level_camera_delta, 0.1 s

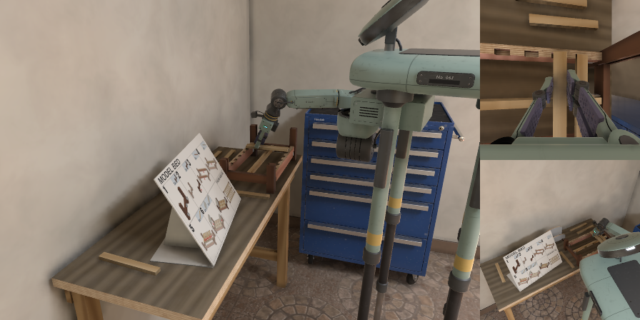R 75 551 1643, -34 89 30, 34 -18 92, 23. Base. Camera 660, -1 36 93, 100 2 0

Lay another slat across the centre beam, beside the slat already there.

R500506500500500500477
